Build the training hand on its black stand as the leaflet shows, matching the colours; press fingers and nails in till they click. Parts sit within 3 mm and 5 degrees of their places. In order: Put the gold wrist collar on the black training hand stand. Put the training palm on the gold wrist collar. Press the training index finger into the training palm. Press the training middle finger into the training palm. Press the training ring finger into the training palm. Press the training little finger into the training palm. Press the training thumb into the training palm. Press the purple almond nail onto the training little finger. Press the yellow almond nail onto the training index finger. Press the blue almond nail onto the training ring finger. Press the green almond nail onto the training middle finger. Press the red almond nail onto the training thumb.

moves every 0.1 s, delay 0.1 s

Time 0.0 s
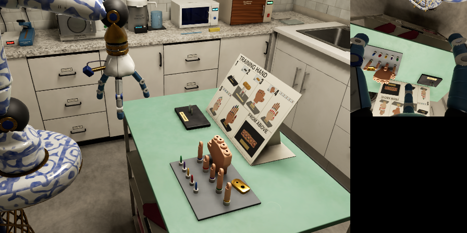C531 R460605452500600500493500600142t500418647i571541647m429541647e380529444

hold
B503500502
B510501508
B519502515
B527504522
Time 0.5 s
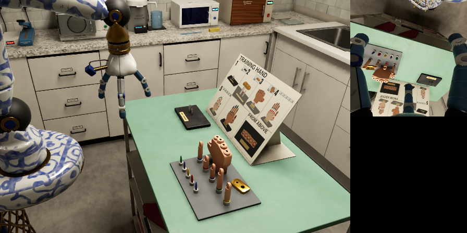C531 R464605455500600500490500600142t500418647i571541647m429541647e384529445

B534505528
B540505533
B543505535
B544506535
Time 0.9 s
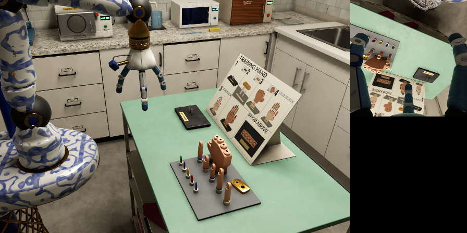C531 R477605466500600500483500598142t500418647i571541647m429541647e395529449

B541506534
B538505531
B532504525
B524503519
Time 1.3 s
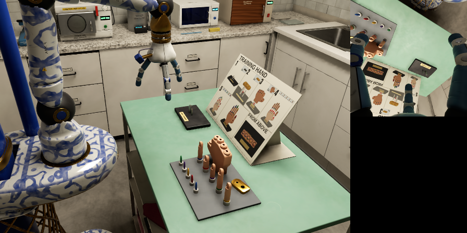C531 R492605482500600500473500596142t500418647i571541647m429541647e415529458

B514501512
hold
hold
hold
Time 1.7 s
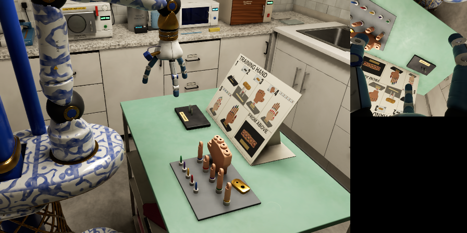C531 R494605485500600500471500596142t500418647i571541647m429541647e418529459

hold
hold
hold
hold
R503500497t500502500i499499500m501499500
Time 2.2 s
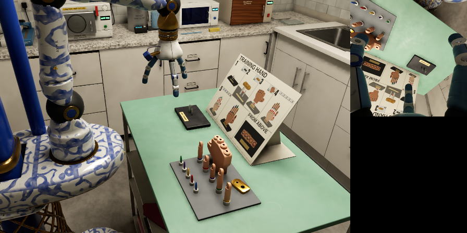C531 R494605485500600500471500596142t500418647i571541647m429541647e418529459

R505500495t500507500i494497500m506497500
R504500496t500512500i490494500m510494500
Rt500511500i490495500m510495500
Rt500508499i491495499m509495499
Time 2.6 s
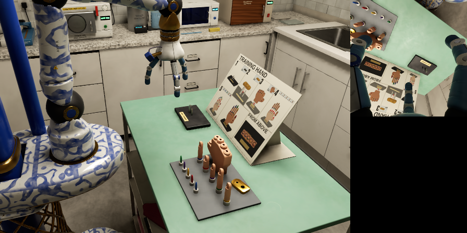C531 R496605484500600500471500596128t500428647i562536647m438536647e419529460

Rt500506500i491495500m509495500
Rt500505500i491494500m509494500
Rt500506500i490494500m510494500
R502500499t500507500i490494500m510494500
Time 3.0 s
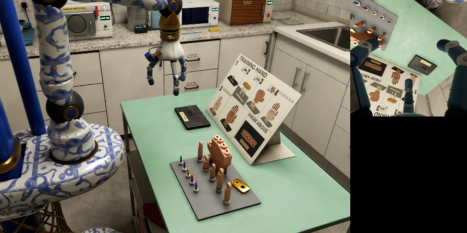C531 R496605484500600500471500596105t500436647i551530647m449530647e419529460

R510501498499500500500t500508500i490494500m510494500
R523503494498500499500t500508500i490494500m510494500
R537506489497499499500t500508500i490494500m510494500
R549511482496498499500t500508500i489494500m511494500e540507516
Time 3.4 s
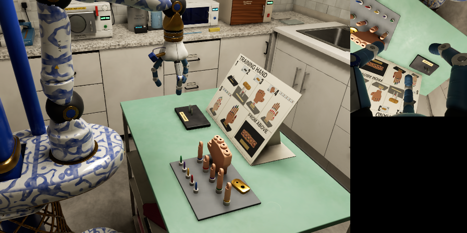C531 R502606482500600498471502596080t500446647i539522647m461522647e426530464

R559517474496498499500t500509500i495497500m505497500e551512512
R565525464t500512500i495497500m505497500e559518504
R567533454499498500500t500512500e563525495
R563540445500498500500t500503499i494497498m506497498e563530484
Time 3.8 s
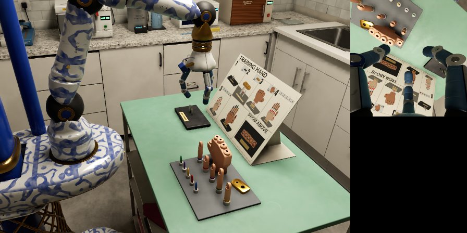C531 R527614469500600494468506595059t500459647i531518647m469518647e451538466

R556544439501498500500t500513496i481489493m519489493e557533474
R546544437503499499500t500502500i499499500m501499500e548534467
R535541440504500498500t500510498i491495497m509495497e536533464
R524535449503500498500t500498502i509505503m491505503e525528468
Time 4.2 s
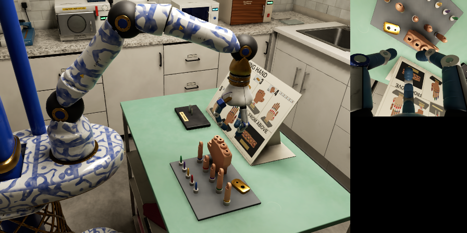C531 R549632444498600497466502594039t500468645i522512644m478512644e472553454

R515526462502500498500e516520475
R508514478
R503505492
R500501499500500499500
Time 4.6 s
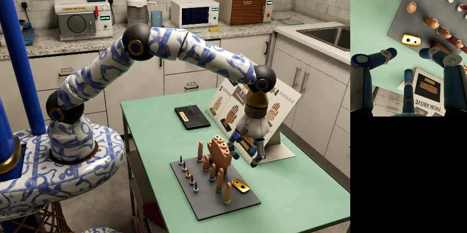C531 R554641430499600500466500594049t500467647i528516646m472516646e477559447

Ri501501500m499501500
hold
R500501500
R500510500500501500500
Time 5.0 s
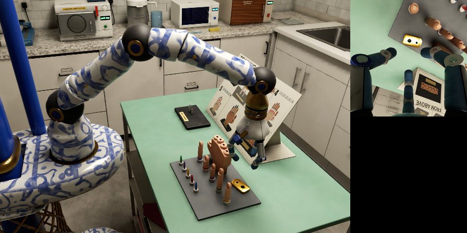C531 R554642431500600500466500594050t500467647i529517646m471517646e477558447

R500519501
R500523501500501499500
R500524501500501499500
R500526500
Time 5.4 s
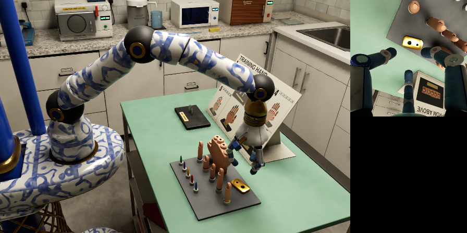C531 R554649431500600500467500594051t500467647i529517646m471517646e479560446

R500528500
R500529500
R500529500
R500529500
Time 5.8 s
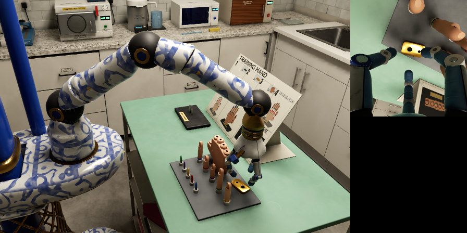C531 R554660431500600500467500595051t500467647i529517646m471517646e481564446

R500527500
R500519500
R500510500
hold
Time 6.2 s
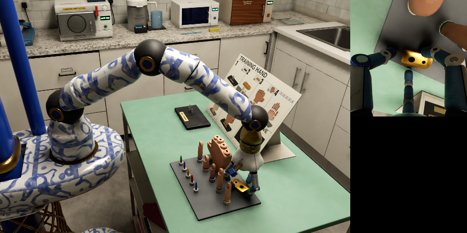C531 R554671431500600500467500595052t500467647i530517646m471517646e484569445

hold
Ri498500500
Rt500503500i500501500m502498500
Rt500505500m504498500
hold
R500502501t500506499m504498500
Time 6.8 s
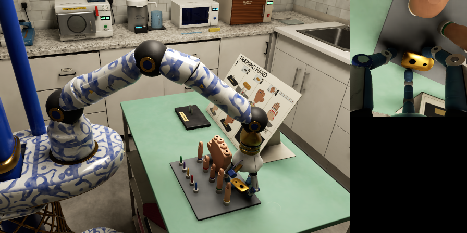C531 R554671431501600500467501595049t500468647i531518646m473516646e484568445

Rt500506499m504498500
Rt500506499m504498500
Rt500504500i500501500m504498500
Rt500504500m504498500
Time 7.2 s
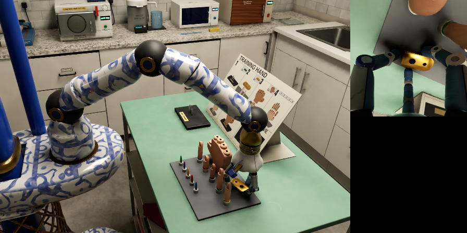C531 R554671431501600500467500594043t500475646i531517646m476513646e484568445

Rt500504500m504498500
Rt500504501i500502501m505498500
Rt500504501m505498500
Rt500505500
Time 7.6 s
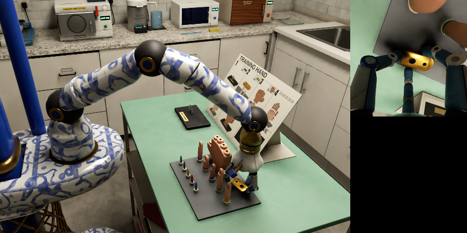C531 R555671431501600500467500594039t500479647i532517646m477513647e484568445

Rt500501499m506497499
Rt500504498i496498499m504497498
Rt500506497i492496498m509495496
Rt500508497i489495497m511494495
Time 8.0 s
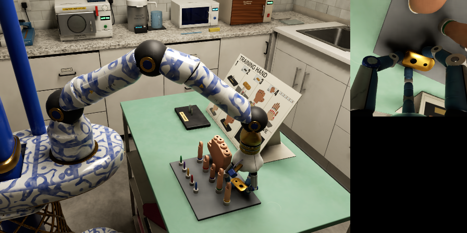C531 R554671431501600500467500594035t500482646i531517646m480511647e484568445

Rt500506498
Ri491495498m509497497
R500500500t500503499
R500493500
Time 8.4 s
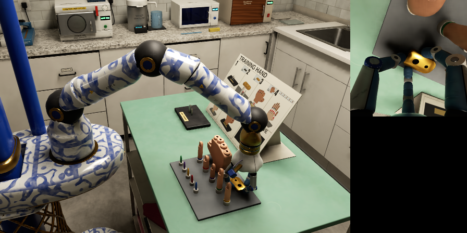C531 R554671431500600500467500595030t500486645i529517646m482509646e484569445

R500483500500501500500i490494498
R500468500500503500500i490495497m509499496
R500456502500506500500i490496497
R500446505500511500500
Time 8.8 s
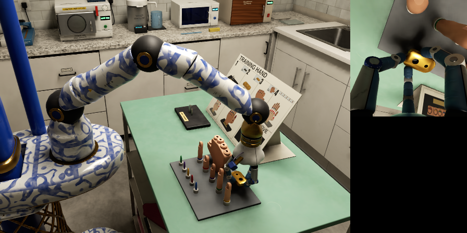C531 R554659431501600500472500596030t500486645i529516646m482510646e481563446

R501440509500516500500
R502440516500521500500i489496497
R503444522500524501500t500502499
R504454529500525501500
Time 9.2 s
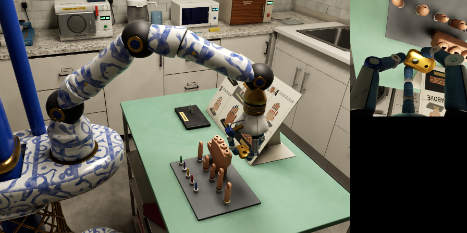C531 R555635437501600499500501600030t500486645i529516646m482510645e476556451

R505466535500526500500m510499497
R505481542500529500500
R506491546500532500500
R506500545500534500500i488496496
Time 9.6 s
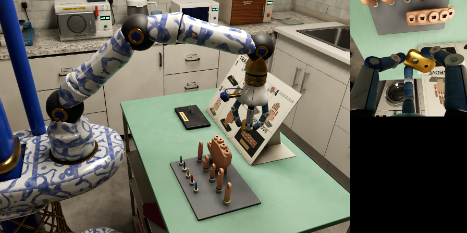C531 R557625454501600498541501591030t500486645i529516646m482510646e476555460

R506504543501535500500
R504506542501535500500m510499496
R503505540500535499500t500501499i490497497
R501506539500535499500
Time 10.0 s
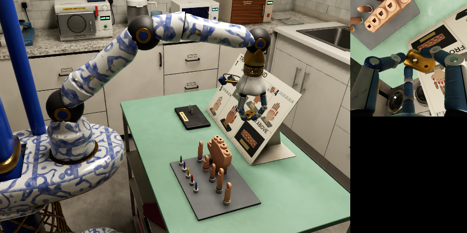C531 R559627470500600498576501565030t500486645i529516646m482510646e477558468

R499505538500535499500i489497497
R497505537501536499500t500501500
R496505536501535499500m510500497e497505525
R494505537500535499500e496505525
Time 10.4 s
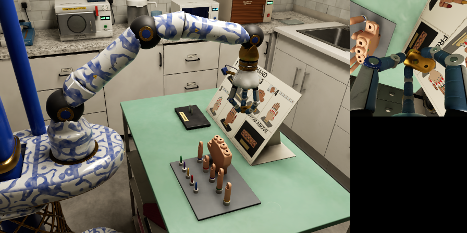C531 R559630487501600498599499512030t500485645i529516646m482510646e477561480

R492505538500535499500e494503524
R489506538500535499500m511500496
R486506538500536499500
R483506540500536499500
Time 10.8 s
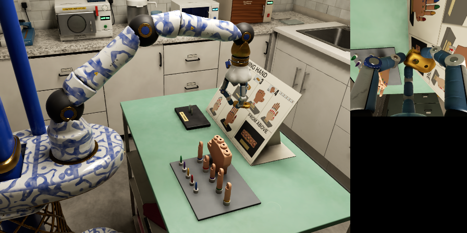C531 R554632504501600497592498461030t500485645i529516646m482510646e474562490

R479507542500535499500
R474507544501535499500
R469507546501535498500
R464508547500532498500
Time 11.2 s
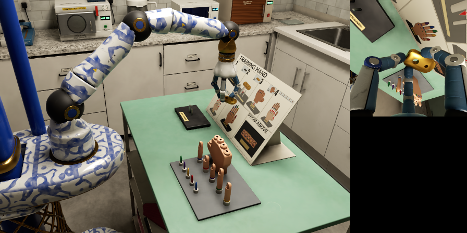C531 R544635522502600497561497421030t500485645i529516646m482510646e466560500

R460509548500528499500
R459510547500524500500
R458512545500521500500
R463516540500516500500
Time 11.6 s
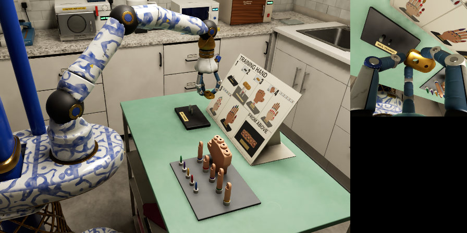C531 R527640542502600496528496404030t500485645i529516646m482510646e454559510

R469520534500511500500
R479525523500506500500
R487527514
R494524506
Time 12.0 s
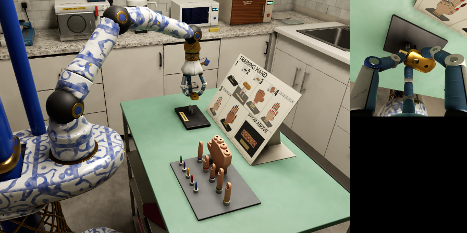C531 R517650553501600495518495402030t500485645i529516646m482510646e450562517

R498517502
R500509499
R500503499
hold
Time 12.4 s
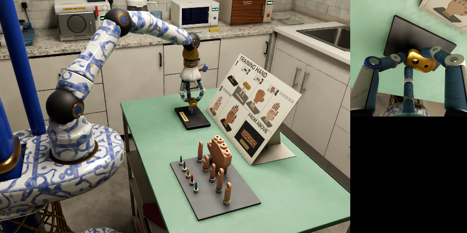C531 R517655553501600496518495402030t500485645i529516646m482510646e450564518

Rm511499496
hold
hold
R498503500500496500500
R495510501501491499500
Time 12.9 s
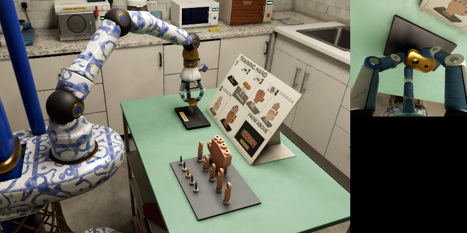C531 R517655554501600496520496402030t500485645i529516646m482510646e450563518

R495512501501491499500
R497508500
R499505499
R500504500
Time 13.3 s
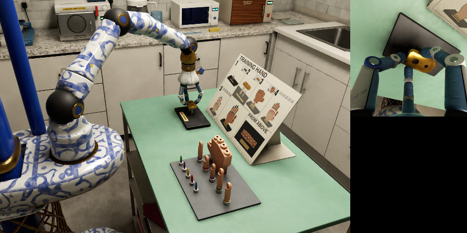C531 R515659554502600497528496404030t500485645i529516646m482510646e450563518

R500505500
R500506500
R500505500
hold
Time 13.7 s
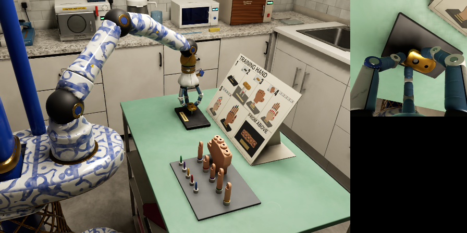C531 R515662554503600497528496404030t500485645i529516646m482510646e450564518

hold
R500500500
R500506500
R500512500
R500515500
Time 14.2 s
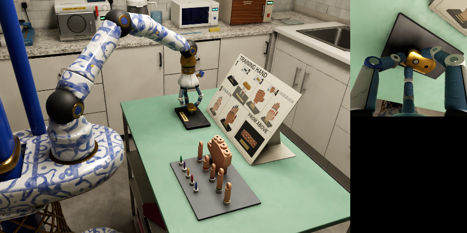C531 R515663554503600497528496404030t500485645i529516646m482510646e450565519

R500514500
R500510500
R500506500
R500503500
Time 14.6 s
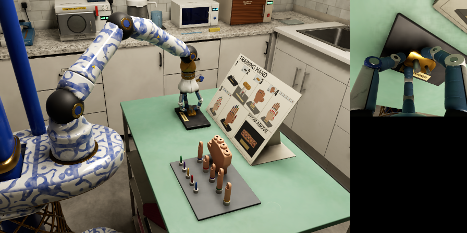C531 R515669554502600497528496404030t500485645i529517646m482510646e451567520

hold
Rm510500496
hold
Ri492497497m508499497
Rt501500500i497499499m503500499
Rt500499500i501500500m500500501
Rt500498500i501500500m499501500
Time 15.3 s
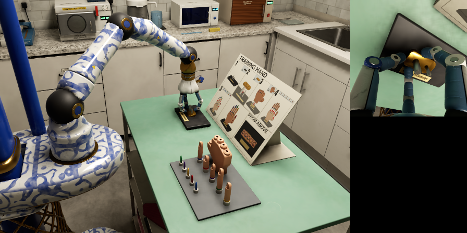C531 R515669554503600497528496404031t500485645i530517646m481511646e452567520

Rt500497500i501501500m498501500
Rt500497500i502501500m497502500
Rt500492500i505503500m494504500
Rt500479501i509506500m487508500
